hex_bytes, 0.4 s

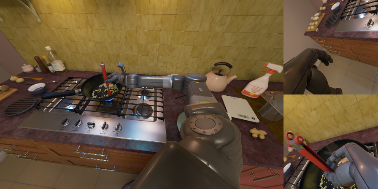R -229 381 567, -93 37 1, 3 5 100, 7, tips 14 34 124, 23 55 125, 6 57 124, -10 43 56, -22 42 51. L -485 345 -21, 0 100 0, 72 0 -70, 68, tips 15 -5 125, 24 -88 125, 7 -89 126, -10 -41 66, -22 -39 59. Base. Head -46 42. Camera 569, 0 67 74, 100 0 0

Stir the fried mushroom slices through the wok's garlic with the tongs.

91D7E5ACD800800800FFF8037C180F80781F8058008128078008008008008008007F97FF8028008008004A2800800800800800800800800800800800800800800800800800800800800
